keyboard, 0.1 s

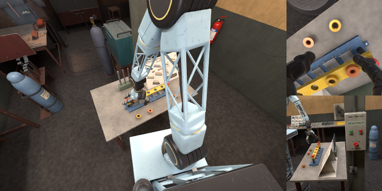R -35 756 460, 0 100 0, -99 0 13, 80, tips 0 -53 176, 30 123 159, 0 51 178, -30 122 159. Camera 928, 0 82 58, 100 0 0

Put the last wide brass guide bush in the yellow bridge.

> a2 f18 s13 q4 z4 index 0 1 -2
